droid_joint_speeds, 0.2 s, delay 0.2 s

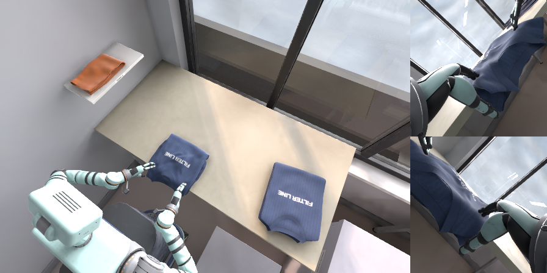R joints 9 36 -48 136 -11 -79 81, 393 -114 6, 50 7 -86, 86 12 50, 81, tips 12 -9 104, 18 88 105, 3 88 106. L joints 14 51 -47 136 -3 -57 76, 397 120 6, 45 -21 -87, -79 36 -50, 81, tips 13 10 104, 18 -86 105, 3 -89 106. Torso joints 204. Base. Camera 276 -386 1151, 37 26 -89, 52 -85 -3

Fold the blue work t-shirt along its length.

[-0.01, 0.00, -0.01, -0.03, -0.03, 0.03, 0.01, 0.00, 0.000, 0.000, 0.000, 0.000, 0.000, 0.000, 0.000, 0.000, 0.000, -0.01, -0.01, -0.01, -0.02, -0.03, 0.03, 0.00, 0.00, 0.000, 0.000, 0.000, 0.000, 0.000, 0.000, 0.000, 0.000, 0.000, 0.000, 0.000, 0.000, 0.00]
